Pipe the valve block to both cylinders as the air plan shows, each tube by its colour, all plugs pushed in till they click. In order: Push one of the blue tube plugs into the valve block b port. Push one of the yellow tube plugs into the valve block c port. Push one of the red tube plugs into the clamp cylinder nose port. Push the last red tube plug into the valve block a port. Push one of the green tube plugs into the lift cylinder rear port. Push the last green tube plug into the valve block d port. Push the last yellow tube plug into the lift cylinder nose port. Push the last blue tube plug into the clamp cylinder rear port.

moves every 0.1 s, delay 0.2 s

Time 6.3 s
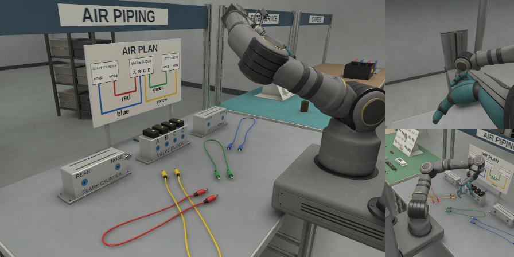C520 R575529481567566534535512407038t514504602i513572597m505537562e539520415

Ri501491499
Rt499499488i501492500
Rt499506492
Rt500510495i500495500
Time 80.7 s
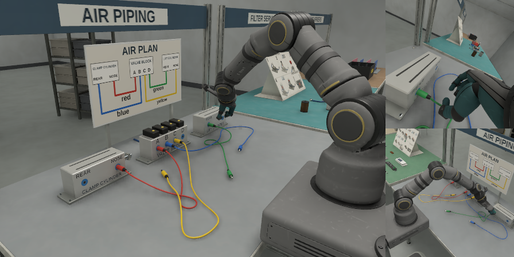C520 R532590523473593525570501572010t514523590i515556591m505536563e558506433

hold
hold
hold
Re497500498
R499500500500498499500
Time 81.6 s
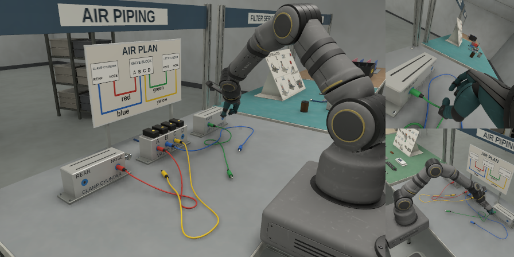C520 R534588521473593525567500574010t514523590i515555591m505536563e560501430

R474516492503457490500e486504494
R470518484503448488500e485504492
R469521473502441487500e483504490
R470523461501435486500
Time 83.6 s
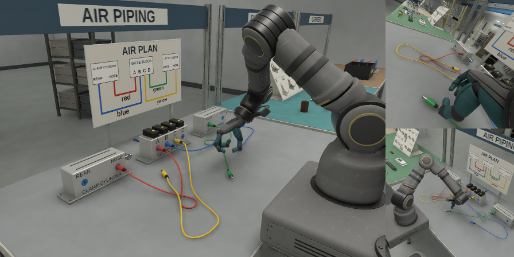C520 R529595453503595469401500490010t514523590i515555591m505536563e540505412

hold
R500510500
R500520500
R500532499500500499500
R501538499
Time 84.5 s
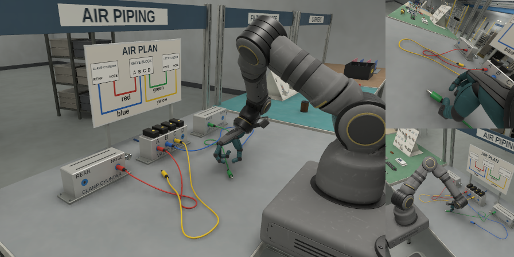C520 R529605453504595468401500489010t514523590i515555591m505536563e537511416

R500510500
hold
hold
hold
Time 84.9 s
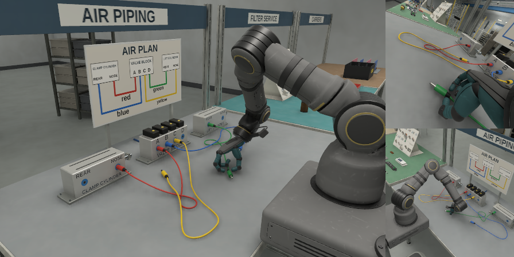C520 R529612452504595468401501489010t514523590i515555591m505536563e536516419

hold
Rt500505500i500495500
R500500501
Ri500495500
Ri500495500
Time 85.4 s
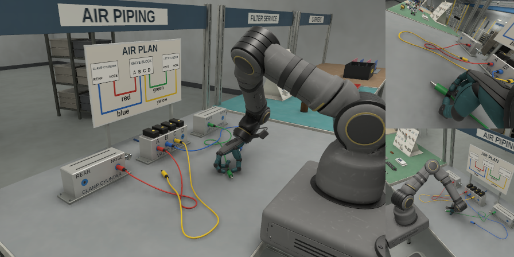C520 R529612452504595468401501489007t514525590i515553592m505536563e535516419

Ri500495500
R500500500t500501500i501495500
Rt500503500
Rt500501499i500498499
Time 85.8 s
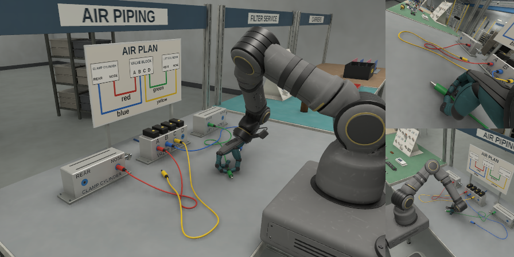C520 R529612453504595468401501489001t514528590i515548592m505536563e535516419

Rt501504498i501496497m500500498
Rt501507496i501492495m500500497
Rt501505498i501495497
Rt501504499i501496499m500500497
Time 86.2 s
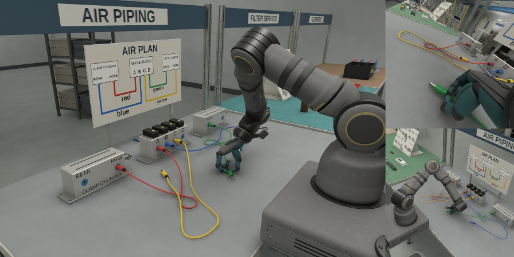C520 R529612452504595468401501489000t515529590i516546591m505536562e535516419

Rm500500497
Ri501496498
Rm500500497
hold
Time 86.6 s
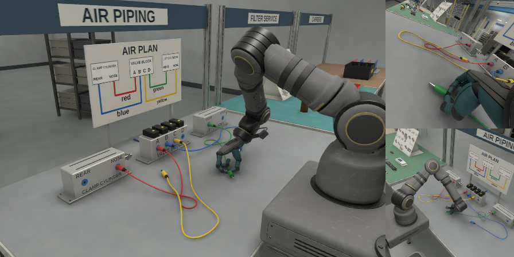C520 R529612452504595468401501489000t515529590i516546592m505536558e535516419

hold
R500494500i500495498m500501498
R500488500
R500482500500504500500
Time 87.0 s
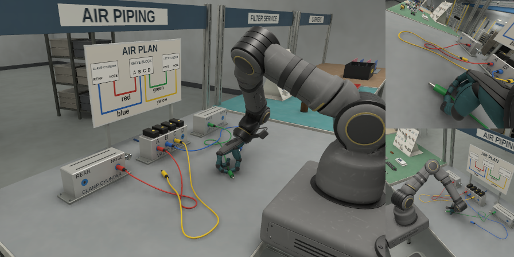C520 R529612452504595468401501489000t515529590i516546592m505536555e535516419

R501478501500509500500
R500476502501517500500
R500475503501524500500e510475480
R498474506501531500500e511474477
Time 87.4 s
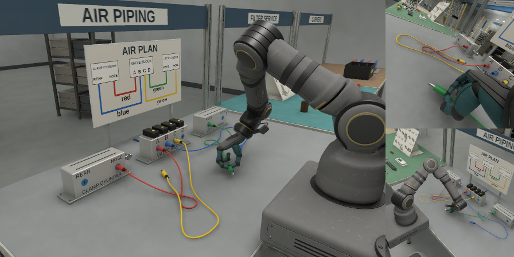C520 R529608452503595468400501493000t515529590i516545592m505537554e537513417

R497474508500534500500
R494476512500536500500t500505498
R493478514500537500500t500506498i501494497m500500499
R491482517500537500500t501507497i502493496
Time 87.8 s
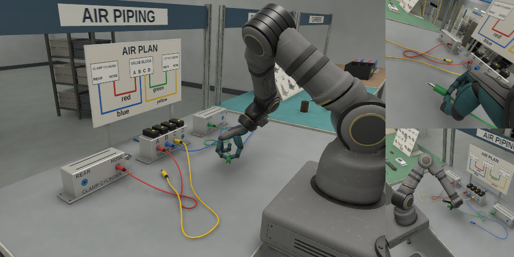C520 R528600454493595470403501523000t515529590i516545592m505537554e540505411

R490486520501537500500t501505498i501495497e509485475
R489490522501537500500
R488493523501537500500
R487496523501537500500t501506498i501494497
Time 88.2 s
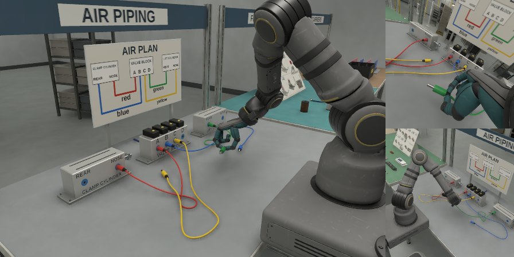C520 R525595459483595474418501558000t514529590i516545592m505537553e544498404

R486498524501537499500t501507497i501493496
R486499524501537499500t501508497
R486500524501537499500t501509496i502492495
R486501524501537500500t501510495i502491494m500501500
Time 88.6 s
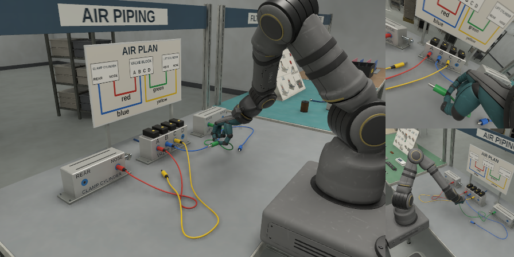C520 R521593467475595483446501584000t514529590i516545592m505537553e544497398

R486502523501537500500i502490494
R485503523500537499500
R485505523500537499500
R485504524501537499500
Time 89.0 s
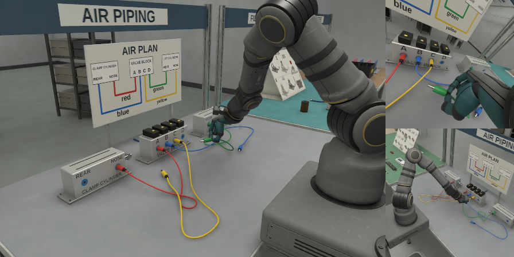C520 R517594474471595494481501598000t514530590i516545592m505538553e543497394

R485502525502536500500
R485501524502536500500
R485503522501536500500
R487511518500536499500e482523521
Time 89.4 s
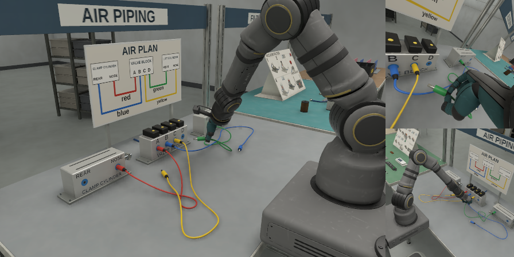C520 R512596481472596505519501598000t514530590i516545592m505538553e547495403

R488516515499535499500e476529517
R489518513499530499500
R489518511499523500500
R488513512500515500500
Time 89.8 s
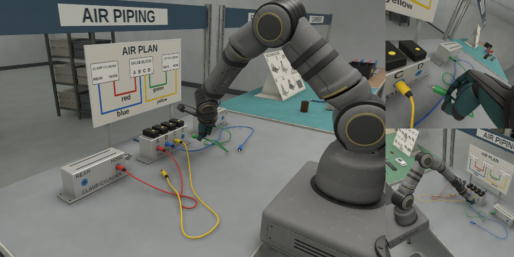C520 R508599487476596515553500585000t514530590i516545592m505538553e545500411

R487508512
R489504509
hold
Rt502507497i502493496
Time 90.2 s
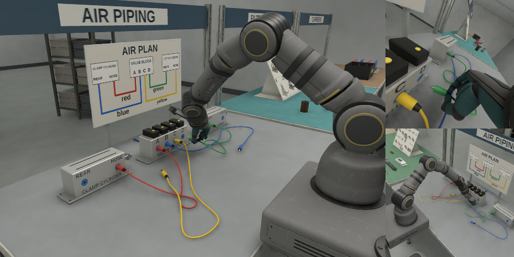C520 R505602491479596518566500575000t514530590i516545592m505538553e539508415

Rt502504498i501495497
hold
hold
hold
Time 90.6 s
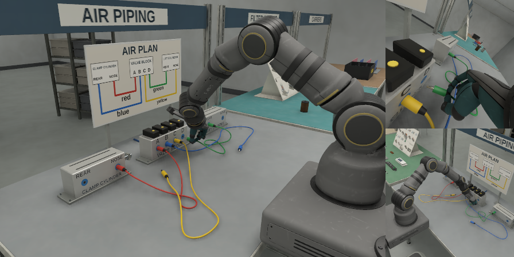C520 R504603492479596519566500575000t514530590i517545592m505538553e539510416

hold
R497499503501504501500
R495498504502507503500
R493498505502508503500
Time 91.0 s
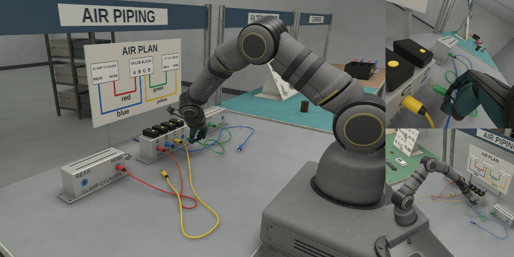C520 R504603492479596519566500575000t515529590i516545592m505538553e538509416

R494499504
R495499504
R496500504
R495499505
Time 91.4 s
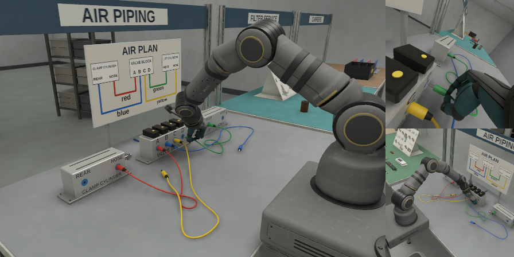C520 R502602493478595522571501570000t515529590i516545592m505538553e538511416

R494500505
hold
Rt501506498i501494497
Rt502507498i501493496
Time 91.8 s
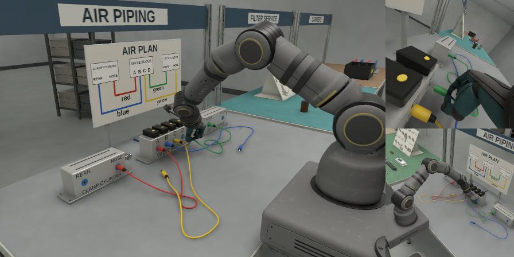C520 R501602494478595522572500569000t513529590i516545592m505538553e537512417

Rt503508497i502492495
Ri502491495
Rt504509496i502490494
R496499503t503509496
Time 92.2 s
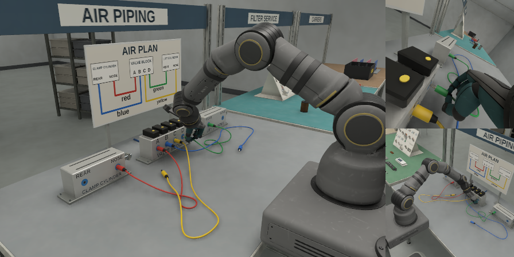C520 R501603494478595522572500569000t512530590i517546593m505538553e537513417

hold
hold
R501499500
R503499498
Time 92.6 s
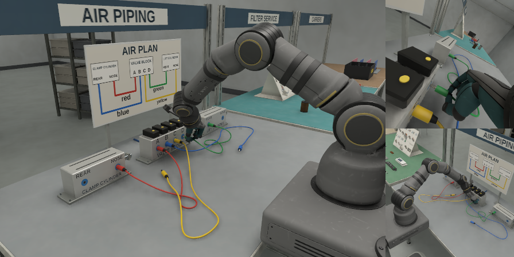C520 R500602494478595522572501569000t512530589i515546592m505538553e537513417

R504500498
hold
Rt502506498i501492496
Rt502504499i501495497
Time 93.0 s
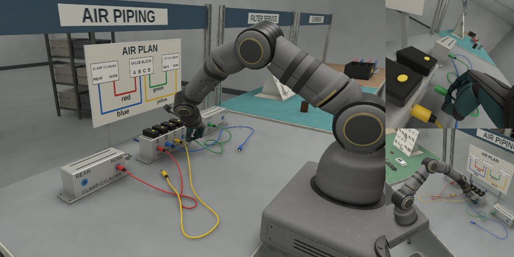C520 R501602494478595522572501570000t513530590i516546592m505538553e537512417

hold
R500499500
hold
R500499500500499500500
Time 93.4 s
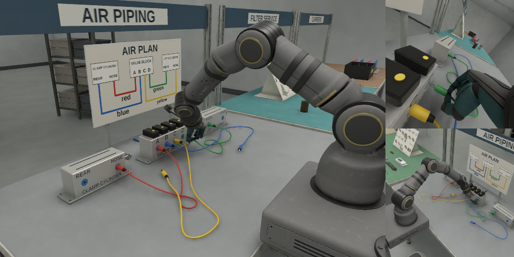C520 R501602494478595522572501570000t514530590i515546593m505538553e537512417

R500500500500495500500
R500500500500491501500
R500500500501491501500
hold
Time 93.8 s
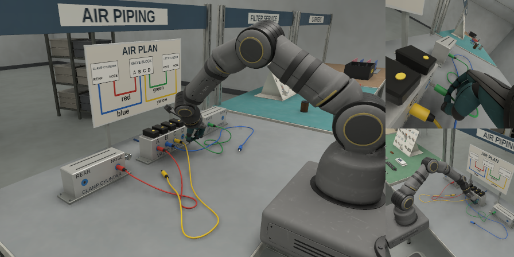C520 R501602494477595522570501571000t514529590i515546593m505538553e537512417

R498499501
R497499503
R495499504
R495500505
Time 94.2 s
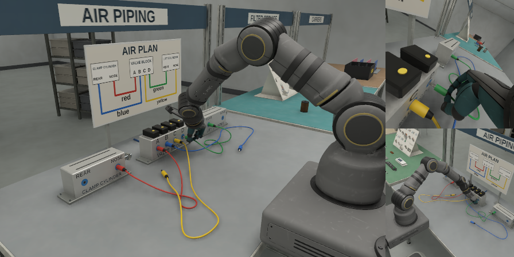C520 R501602494475595521565500576000t514529590i515546593m505538553e538510416

hold
R497500503
Rt502506497i501493496
Rt502507497
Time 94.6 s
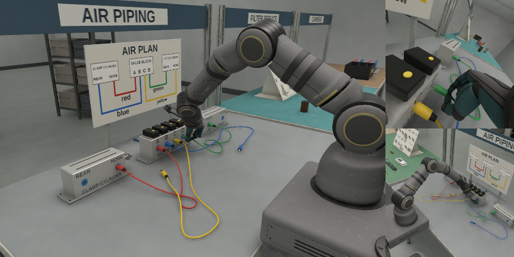C520 R500602495475595521565500576000t513529590i515546593m505538553e538511417

Rt503508497i502491495
Rt503509496
Rt503510495i502489493
R496500503
R494500504
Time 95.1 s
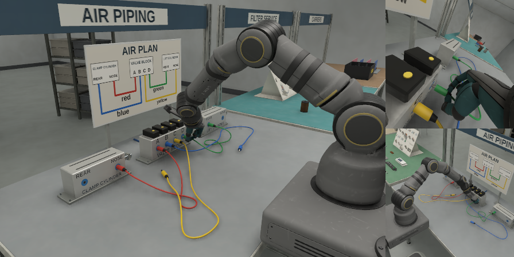C520 R500602495475595521565500576000t513530590i517546593m505538553e538511417

R492500504t502509496
R491500504
R490500505
R489500506
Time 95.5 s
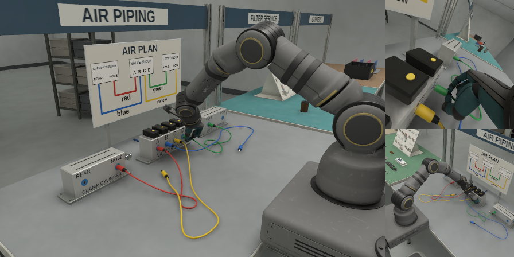C520 R499602495475595521566500575000t513531589i517546593m505538553e538512418

hold
R491500504
hold
hold
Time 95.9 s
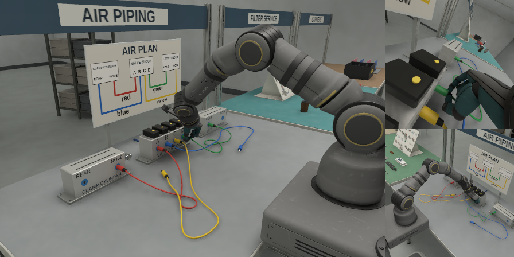C520 R498603496476595521566500575000t512531589i517546593m505538553e537514419

hold
R497499500
R500499498
R502498497
R503498497e500495495
R503499497e500496495
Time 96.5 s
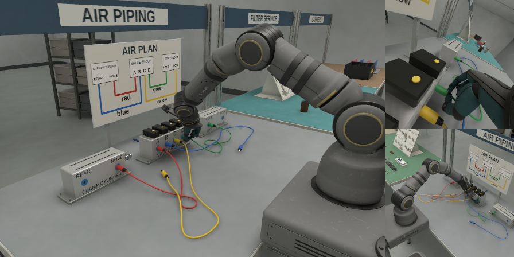C520 R498603496475595521566500575000t513531590i517546593m505538553e537513418

R503499498e499498496
hold
hold
hold
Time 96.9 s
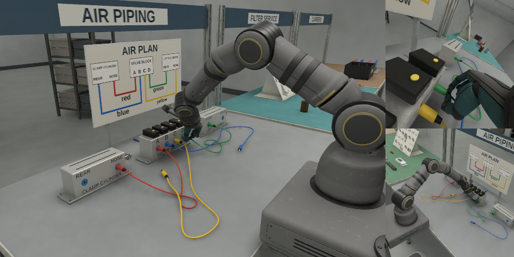C520 R498603496475595521565501576000t514531590i517546593m505538553e537512417

hold
R501499500t501508496i501490493
Rt501502498i500497496m500499504
R501498500t500495501i499507498m500498508
R502497499t500493502i499509499m500500507
R504490497t499493502i498509500m500500505
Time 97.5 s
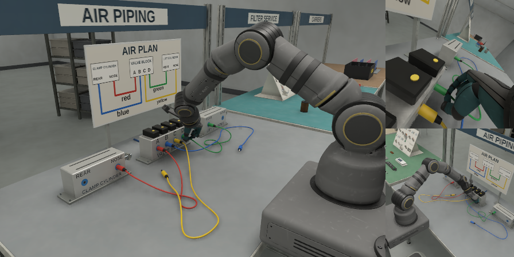C520 R498603496475595521565501576000t515530590i516547592m505537555e537512417

R508484493t500496500m500500503
R513477482500502500500t500499499i500502500
R517474467500505501500
R518478447501511501500i500499500
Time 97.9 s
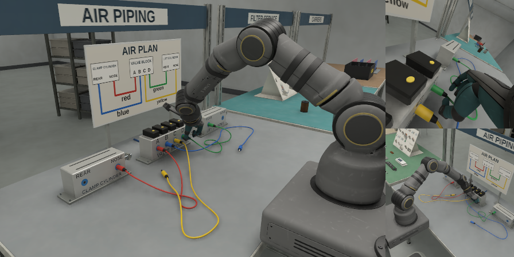C520 R499600494475595521565500576011t514523591i514556591m505537562e538511416

R518485431501515501500
R516494419501518501500e508477457
R513499414501520501500
R511503414502520501500
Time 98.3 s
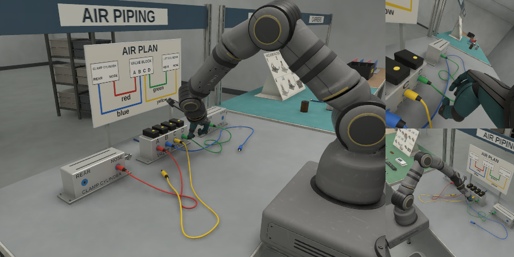C520 R504593480476594524572501569010t514523590i514556591m505537562e542501408

R510504419502519500500
R508504431501516500500
R507504445501513500500
R505503460500509500500
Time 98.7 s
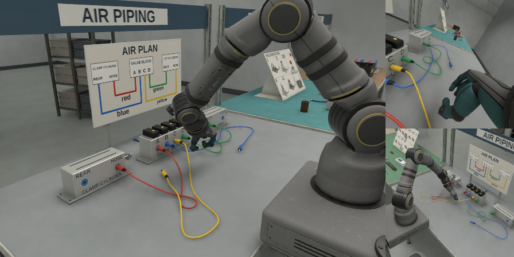C520 R507594455480593530584501554010t514523590i514555591m505537562e544497397

R503502472500507499500
R502501484
hold
R500500497500501500500
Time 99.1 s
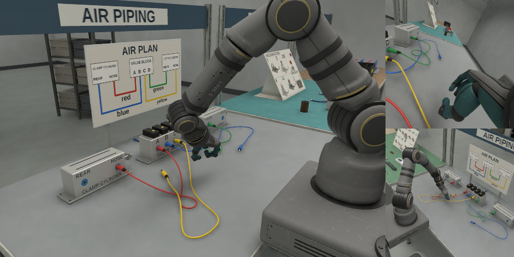C520 R509595442483593533589500545010t514523590i514555591m505537562e544496392

hold
hold
hold
B501501500
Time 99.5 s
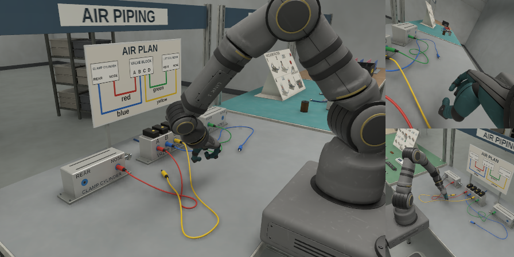C520 R509595441484593533590500544010t514523590i514555591m505537562e544496391

R501500501 B508505500
B521513500
B534522500
B542528500
B544529501
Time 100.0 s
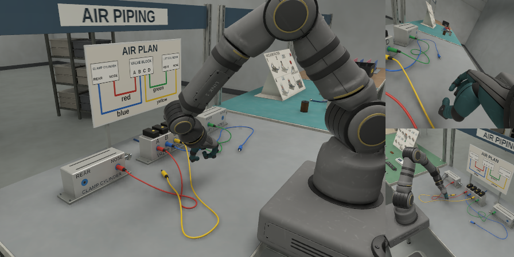C520 R506595441483593533590501544010t514523590i514555591m505537562e540496392

B538525501
B526516500
hold
hold
